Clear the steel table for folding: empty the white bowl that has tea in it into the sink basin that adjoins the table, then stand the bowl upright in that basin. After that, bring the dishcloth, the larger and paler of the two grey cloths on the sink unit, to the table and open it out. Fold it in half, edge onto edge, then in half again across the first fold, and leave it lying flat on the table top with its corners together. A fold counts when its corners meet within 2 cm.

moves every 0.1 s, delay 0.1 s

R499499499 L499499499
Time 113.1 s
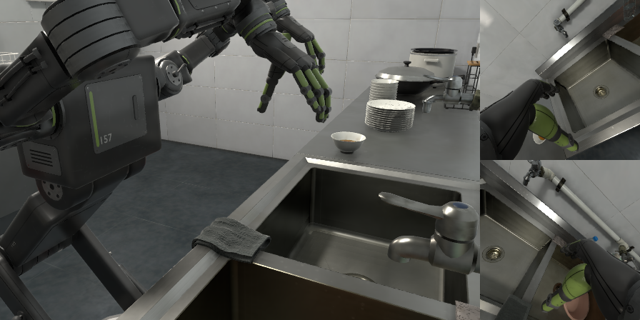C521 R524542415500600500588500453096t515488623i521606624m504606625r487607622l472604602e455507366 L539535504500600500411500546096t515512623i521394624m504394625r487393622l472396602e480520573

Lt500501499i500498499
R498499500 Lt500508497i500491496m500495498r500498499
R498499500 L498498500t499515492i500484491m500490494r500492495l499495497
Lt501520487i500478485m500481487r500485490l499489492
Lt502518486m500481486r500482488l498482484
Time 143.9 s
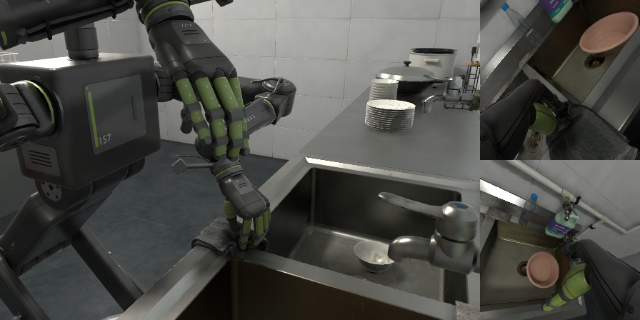C521 R490537360500600501560500420096t515488623i521606624m504606625r487607622l472604602e416509337 L503612415503600497435504576007t515471625i521450626m504448626r488450622l472449609e526553500

Lt506454476i497525487m501513493
hold
L499504502501500500500i497525487m501513493
Lt506455476i497526486m502514493
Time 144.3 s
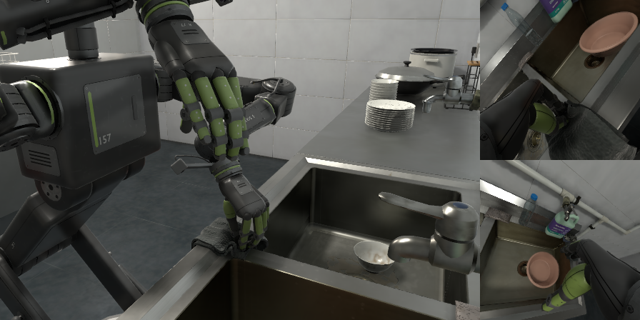C521 R490537360501600501560500420096t515488623i521606624m504606625r487607622l472604602e416509337 L503612415502600497435504576003t515467625i521449626m503449625r488453622l472451609e526553500

hold
Lt506455476
hold
hold
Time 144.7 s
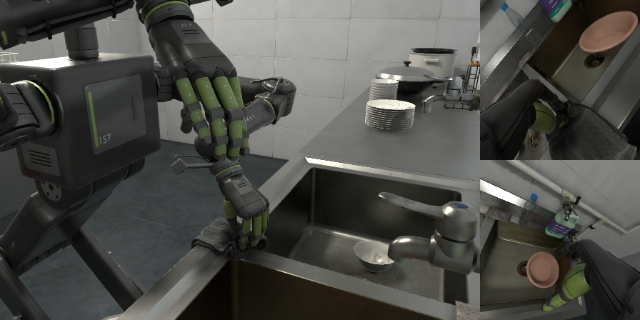C521 R490537360500600501560500420096t515488623i521606624m504606625r487607622l472604602e416509337 L503612415503600497435504576003t516467625i522449626m507449626r488453622l472451609e526553500

hold
hold
hold
L499500501
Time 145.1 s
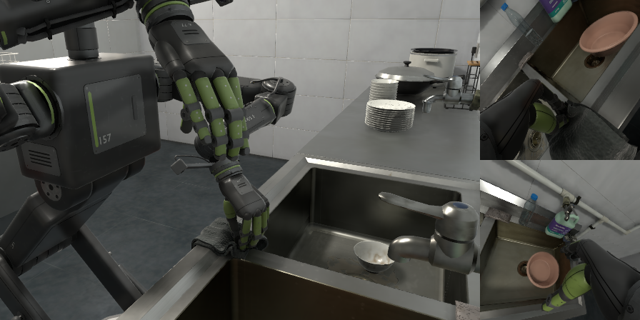C521 R490537360500600501560500420096t515488623i521606624m504606625r487607622l472604602e416509337 L503612415503600497435504576003t516467625i522449626m507449626r488453622l472451609e526553500

L499493501
L499486501
L499480501
L499478501
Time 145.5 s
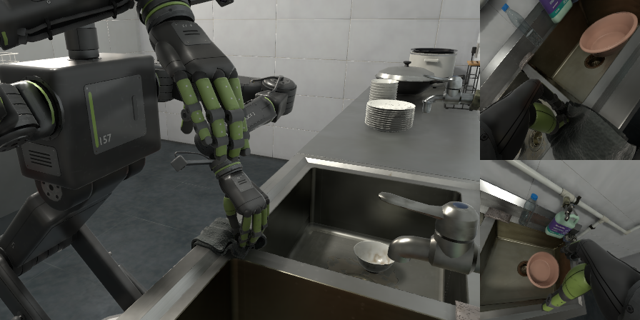C521 R490537360500600501560500420096t515488623i521606624m504606625r487607622l472604602e416509337 L503609415502600498435503576003t516466625i522449626m507449626r488453622l472451609e526552500

L499478501
L500481501e501486500
L500484501
L499490501
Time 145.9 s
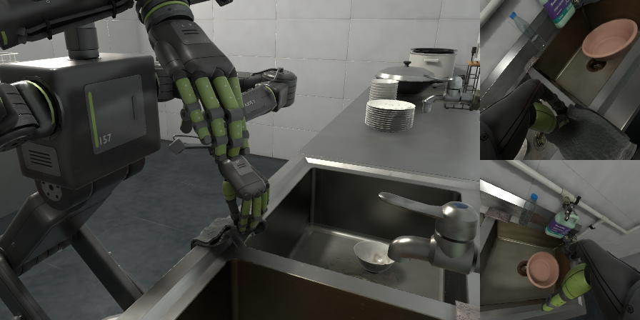C521 R490537360500600501560500420096t515488623i521606624m504606625r487607622l472604602e415509337 L503600416503600498435503576003t516466625i522449626m507449626r488453622l472451609e527546500

hold
hold
hold
hold
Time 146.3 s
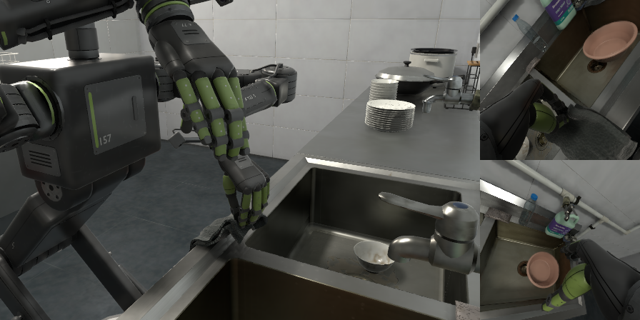C521 R490537360500600501560500420096t515488623i521606624m504606625r487607622l472604602e415509337 L502598416502600498435503576003t516466625i522449626m507449626r488453622l472451609e527545500

L502492506
L505484511
L507476518
L509470522
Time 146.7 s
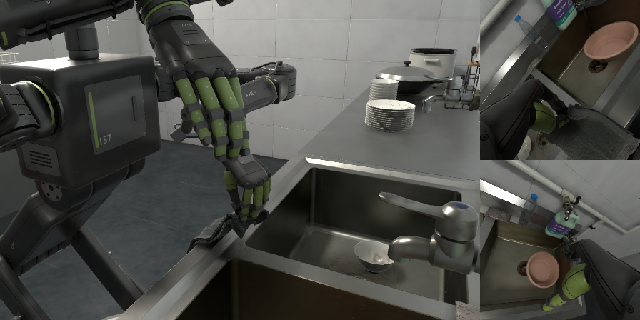C521 R490537360500600501560500420096t515488623i521606624m504606625r487607622l472604602e415509337 L504595418502600498435503576003t516466625i522449626m507449626r488453622l472451609e527543503

L510468523
L511468523500499500500
L515469524500496500500e493481530
L520470525501493500500
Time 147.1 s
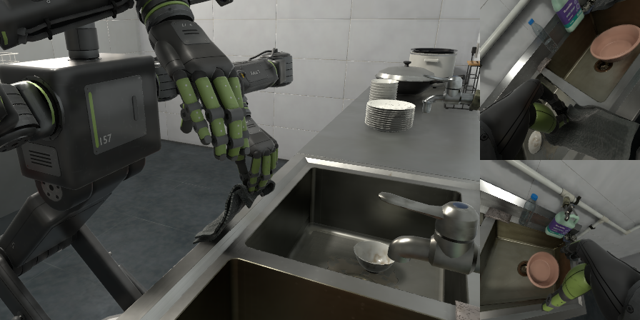C521 R490537360500600501560500420096t515488623i521606624m504606625r487607622l472604602e415509337 L507584426502600497435504576003t516466625i522449626m507449626r488453622l472451609e526536516

L527471526501489500500
L533471527500485501500
L536471527500483501500
L536472527501483500500
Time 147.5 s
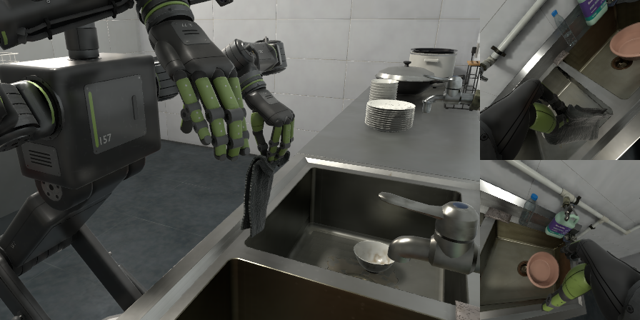C521 R490537360500600501560500420096t515488623i521606624m504606625r487607622l472604602e415509337 L519570438502600498423503564003t515466625i522449626m507448626r488453622l472451609e522530528

L535475528501483499500
L534479530501482499500e491492517
L531486532501481499500
L529492534501482499500
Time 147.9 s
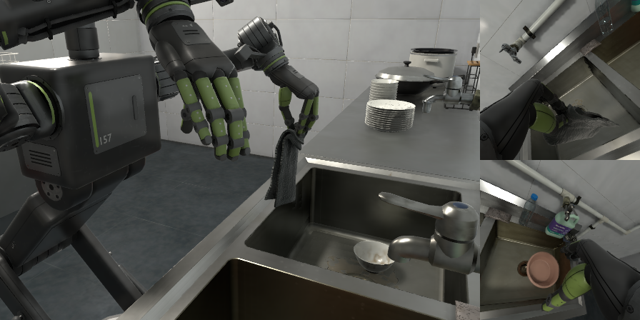C521 R490537360500600501560500420096t515488623i521606624m504606625r487607622l472604602e415509337 L535559450503600499410503542003t514466625i522449626m507448626r488453622l472451609e518527537

L527497535501482499500
L526499535501481499500
R499499500 L525500535501482498500
L525500535501482498500
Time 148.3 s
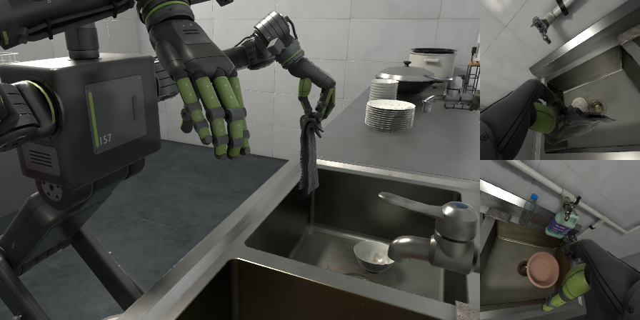C521 R490537360500600501560500420096t515488623i521606624m504606625r487607622l472604602e415509337 L548557465504600501401503516002t513466624i522449626m508448627r488453622l472451609e515528543

L525500535501482499500
L525500535501482499500e495501507
L525500535501482498500e495500507
L526500535501482498500e497501504
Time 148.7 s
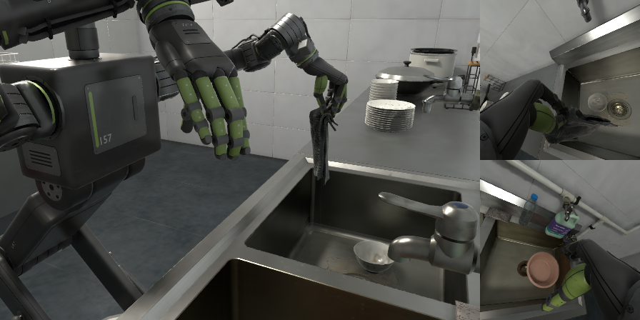C521 R490536360500600501560500420096t515488623i521606624m504606625r487607622l472604602e415509337 L559558481504600503401505489002t512466624i522450626m508447627r488453622l472451609e512530548

L526500535501481499500m497516491e498501503
L525500535501481499500
L525499534501482498500
L525500534502482498500m498517491
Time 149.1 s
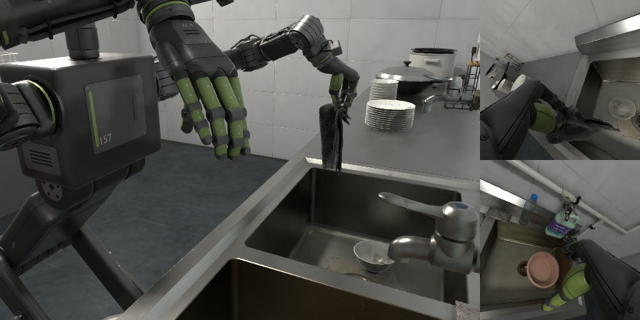C521 R490537360500600500560500420096t515488623i521606624m504606625r487607622l472604602e415509337 L571559496505600505408507462002t510465624i522450626m507446627r488453622l472451609e511531550

L525500534502482498500
L523500533501483499500
L518500526501487499500t512458477
L512499517501491499500m502518490
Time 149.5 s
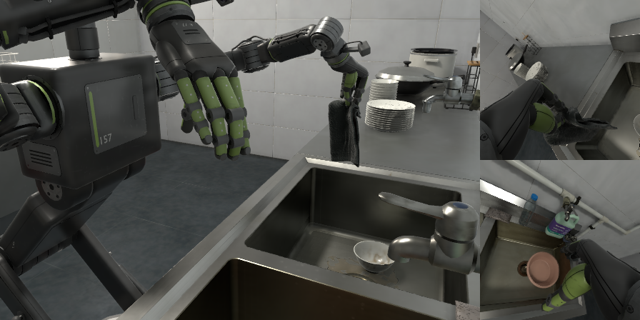C521 R490537360500600500560500420096t515488623i521606624m504606625r487607622l472604602e415509337 L582559511505600508421509439001t508464623i522451625m503446628r488453622l472451609e512531549

L506498508500495499500
hold
hold
hold
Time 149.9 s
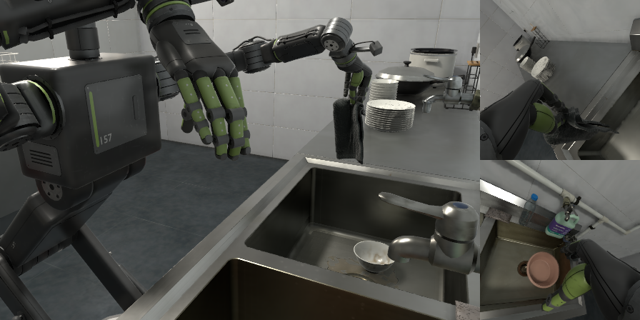C521 R490537360500600500560500420096t515488623i521606624m504606625r487607622l472604602e415509337 L586560516504599509427509432000t508464623i522451625m504446628r488452622l472451609e513532548

hold
hold
L498498499
L498498498
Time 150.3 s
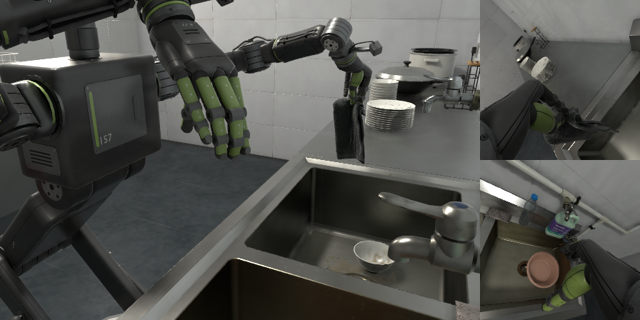C521 R490537360500600500560500420096t515488623i521606624m504606625r487607622l472604602e415509337 L586560516505599509427510433000t508464623i522451625m505446628r488452622l472451609e513532548

hold
L498498499
hold
hold
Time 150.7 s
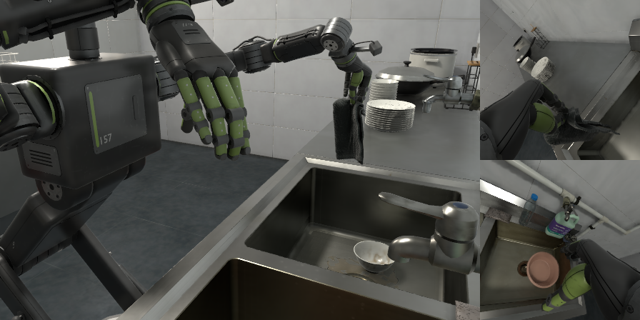C521 R490537360500600500560500420096t515488623i521606624m504606625r487607622l472604602e415509337 L586559516505599509427510433000t508464623i522451625m505446628r488452622l472451609e513532548

L501504506
L505510513
L508516521e494504509
L510520526
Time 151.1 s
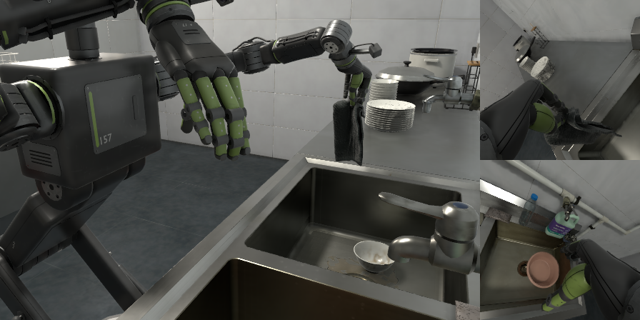C521 R490537360500600501560500420096t515488623i521606624m504606625r487607622l472604602e415509337 L587562518505599509427510433000t508464623i522451625m505446628r488452622l472451609e512533549

L511522528
L510523528
L510523528
L511523528
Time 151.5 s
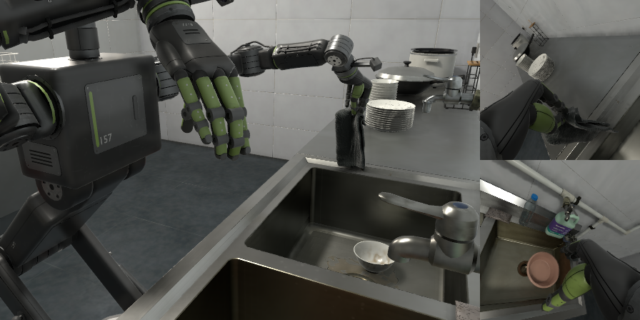C521 R490536360500600500560500420096t515488623i521606624m504606625r487607622l472604602e415509337 L592572530504599509427510433000t508464623i522451625m505446628r488452622l472451609e509536553

L511522527
L511522528
L510521527
L510520526
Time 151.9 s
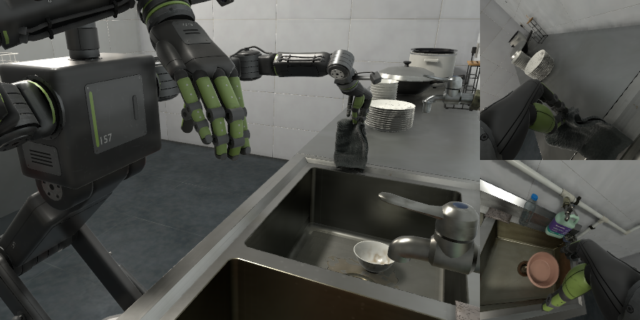C521 R490537360500600500560500420096t515488623i521606624m504606625r487607622l472604602e415509337 L597582542504599509427510433000t508464623i522451625m505446628r488452622l472451609e508539555

L510518525
L510517524
L509516523e503502497
L509516524e504503496
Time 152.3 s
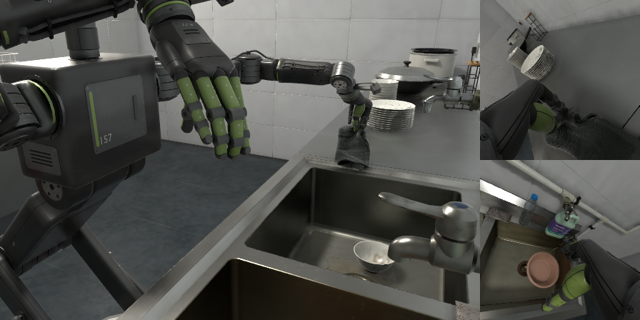C521 R490536360500600500560500420096t515488623i521606624m504606625r487607622l472604602e415509337 L602591554505599509427510433000t508464623i522451625m505446628r488452622l472451609e508542555

L509516525e506504494
L509517524
L509515521
L507514519
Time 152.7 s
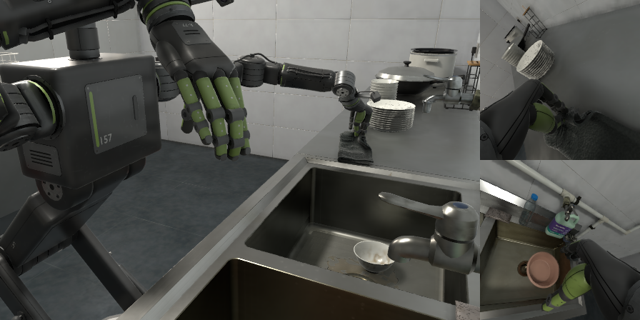C521 R490537360500600500560500420096t515488623i521606624m504606625r487607622l472604602e415509337 L607599564505599509427510433000t508464623i522451625m505446628r488452622l472451609e510543552

L506512515
L504509512
L501504506
L499500502
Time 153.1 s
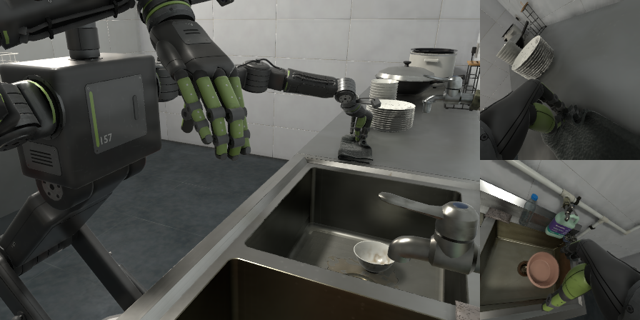C521 R490537360500600500560500420096t515488623i521606624m504606625r487607622l472604602e415509337 L610605572505599509427510433000t508464623i522451625m505446628r488452622l472451609e513547548

hold
hold
L499502500498500501500
L499506500496500502500
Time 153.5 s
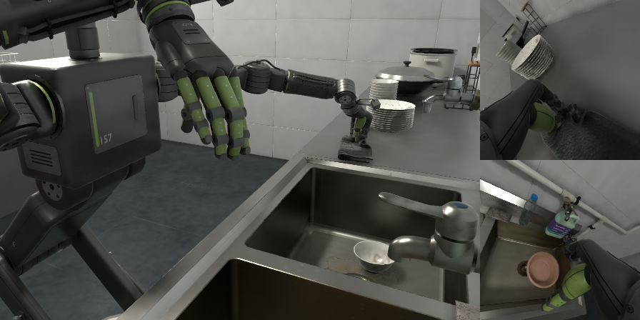C521 R490537360500600500560500420096t515488623i521606624m504606625r487607622l472604602e415509337 L610606572505599509427510433000t508464623i522451625m505446628r488452622l472451609e513547548

L499508500495500502500
L499507500495500501500
L499504499
hold
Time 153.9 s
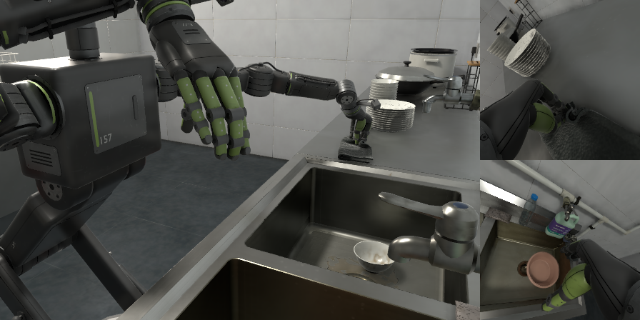C521 R490536360500600500560500420096t515488623i521606624m504606625r487607622l472604602e415509337 L610608572503600503427504432000t508464623i522451625m505446628r488452622l472451609e515549545

L499504499
hold
Lt512459478i496524487
Lt510470487i498513493m500509494r499494501l498494501
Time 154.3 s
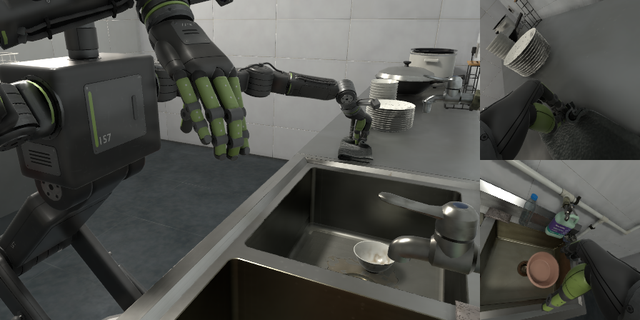C521 R490537360500600501560500420096t515488623i521606624m504606625r487607622l472604602e416509337 L610608572503600502427504432000t508464623i522451625m505446628r488452622l472451609e515549544

Lt508495498i499490501m499492498r499486501l497484501
Lt507514501i500479501m500483498r499477500l500474500
Lt509519502i502479501r501482499l501480499
Lt508521501i502478498m500483499r502487498
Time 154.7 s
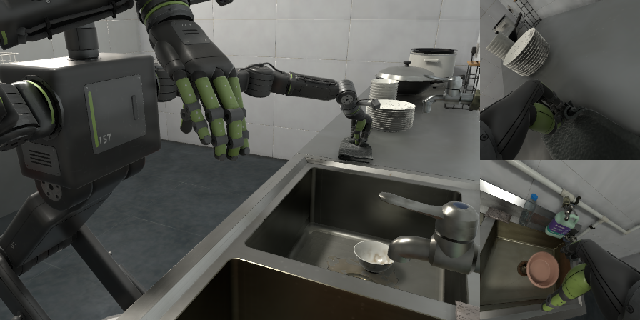C521 R490537360500600501560500420096t515488623i521606624m504606625r487607622l472604602e415509337 L610609572503600502427504432007t509464623i520444626m504439625r487441623l470437610e515549544

Lt505516500i501482498m500488499r501488498l501496499
Lt504512500i501487498m500490500r500495500l501498500
Lr499498501
Lt500494500i499500501m500499501r499503501l500501500
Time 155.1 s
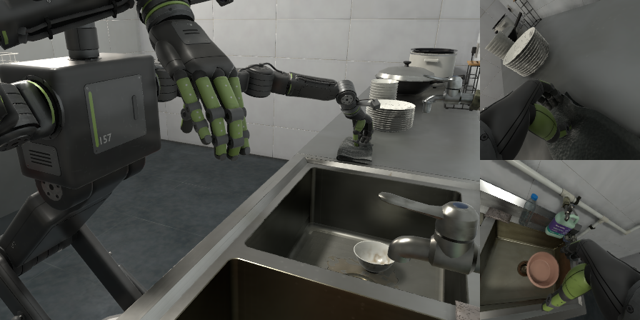C521 R490537360500600500560500420096t515488623i521606624m504606625r487607622l472604602e416509337 L610609572503600502427503432044t517481623i522422624m504423624r488424621l472425609e515549544

Lt500477497i499512501m500507500l500501500
Lt501463489i499520498m500512498r500502500
Lt503460484i499523496m500513497
Lt502476490m500510498r500504500l500503500
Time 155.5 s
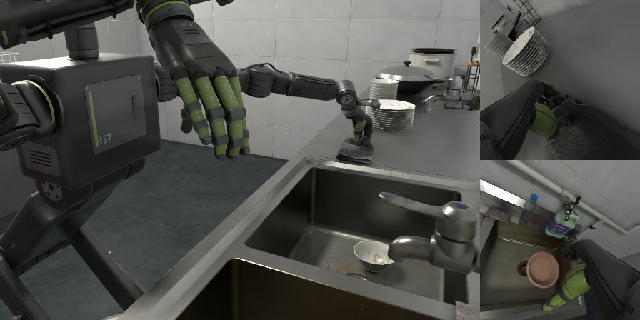C521 R490537360500600501560500420096t515488623i521606624m504606625r487607622l472604602e415509337 L610609572502600502427503432020t517463621i521429624m504427624r487427622l472425609e515549544

Lt500493498i500509499m500505500r500506500l500505500
Lt500500501i500505500m500502501r500506500l500506500
Lt499505503i500503500m500501501r500505500l500505500
Lt499506503i500502500r500504500l500504500
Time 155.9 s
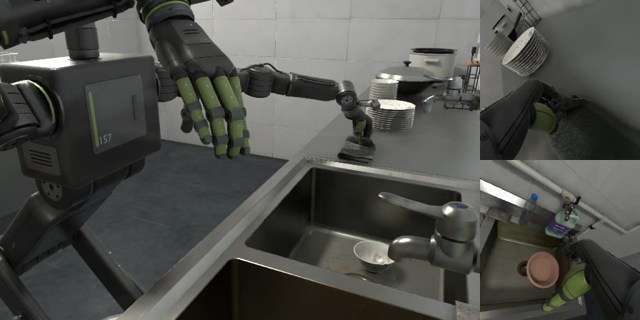C521 R490536360500600500560500420096t515488623i521606624m504606625r487607622l472604602e415509337 L610609572503600502427503432006t517454619i521434624m504433624r487432622l472430609e515549544

Lt499507503i500501500
Lt499507503i500499501m500500501
Ll500501500
Lt499505502i500498501m500499500
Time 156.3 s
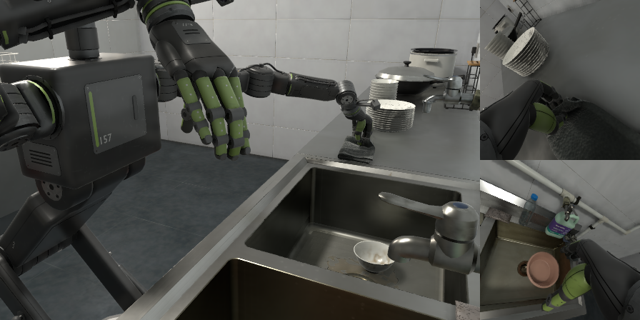C521 R490537360500600500560500420096t515488623i521606624m504606625r487607622l472604602e415509337 L610609572503600502427504432012t516461622i521434624m504433625r487436622l472433609e515549544

Lr500501500l500502500
Lt499504501i500499500m500500499
Lm500501500
L498500500t499504501r500501500
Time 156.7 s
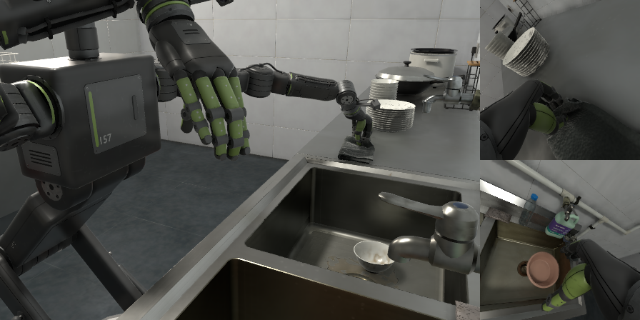C521 R490537360500600500560500420096t515488623i521606624m504606625r487607622l472604602e415509337 L610609572503600502427503432015t516463623i521434625m504432625r487437622l472435609e515549544

L498493500t499507502i500497501m500499501r500498500l500498500
L498485500t499511502i500495501m500496501r500494500l500493500
L498478499500502500500t500513501i500495500m500495500r500491500l501490500
L497474498500504500500r500492500
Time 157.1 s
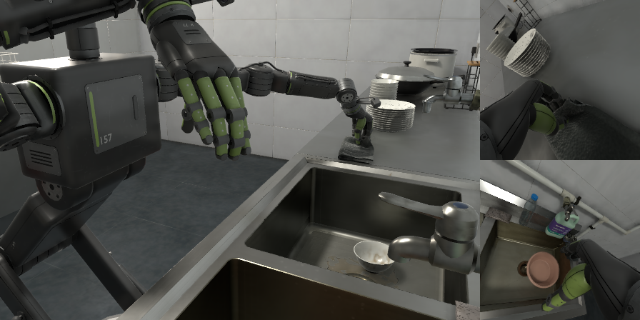C521 R490537360500600500560500420096t515488623i521606624m504606625r487607622l472604602e416509337 L610607572502600502427503432022t515469624i521431625m504432625r487435622l472433609e515548545

L495474496500509500500i500498500
L493476495500513501500m500499500
L492479494500516501500t500501500
L493482494499517500500
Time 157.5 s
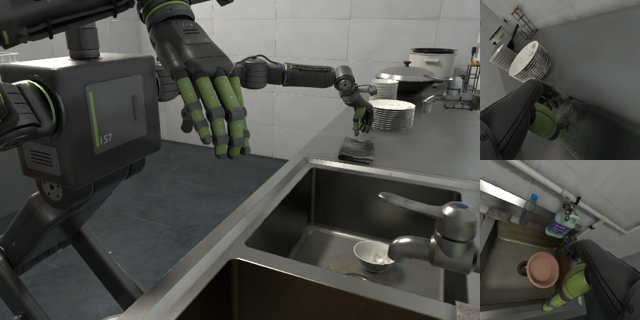C521 R490536360500600500560500420096t515488623i521606624m504606625r487607622l472604602e415509337 L608597571502600502419503442035t515478624i521428625m504428625r487427622l473425609e511544551

L493483494499517500500
L493483494500517501500
L492482493500517501500
L492482493500517500500
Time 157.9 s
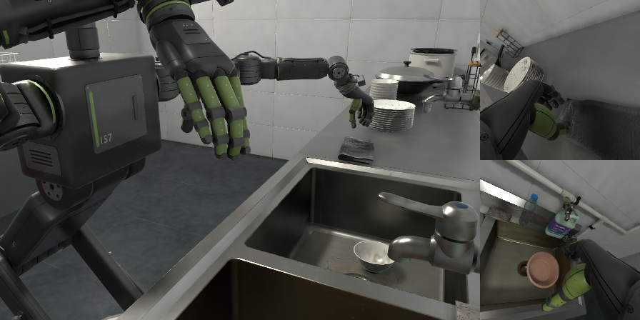C521 R490536360500600500560500420096t515488623i521606624m504606625r487607622l472604602e415509337 L606590568501600501407502464036t515478624i521428625m504428625r487427622l473425609e506542557

L492483493499517500500
L492483494499517501500
L493483494500517501500
L493483494500517500500
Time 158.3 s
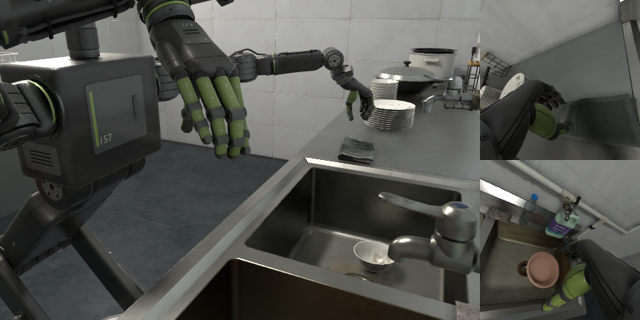C521 R490536360500600500560500420096t515488623i521606624m504606625r487607622l472604602e415509337 L603583566501600500401501489036t515478624i521428625m504428625r487427622l473425609e503541560

L493485495500515500500e499494500
L494488496500511501500
L496492497500506500500
hold
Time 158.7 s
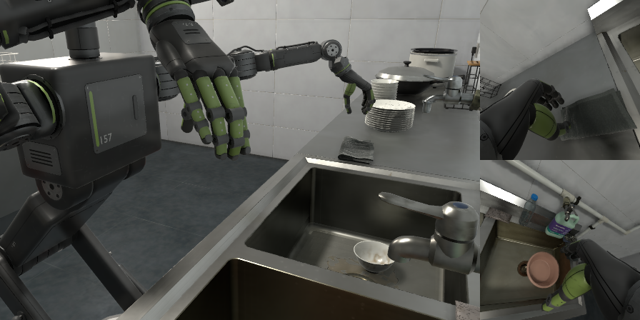C521 R490536360500600500560500420096t515488623i521606624m504606625r487607622l472604602e415509337 L601578564500600500400500509036t515478624i521428625m504428625r487427622l473425609e503539560

hold
L499499500
L499500499500501500500i500501500r500501500
L500505493500502500500
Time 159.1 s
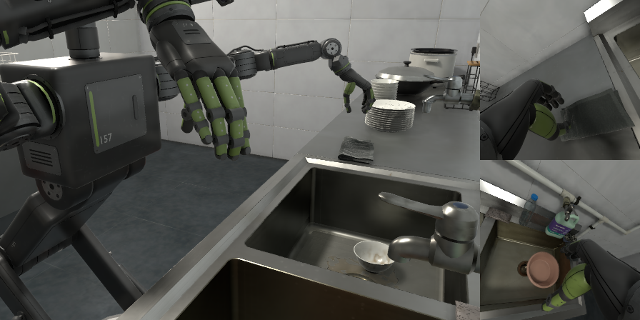C521 R490537360500600500560500420096t515488623i521606624m504606625r487607622l472604602e415509337 L601577563500600500401500513036t515478624i521428625m504428625r487427622l473425609e503539560

L501512485499503499500
L503522474499505498500
L504529467500507498500
L505534462499508498500
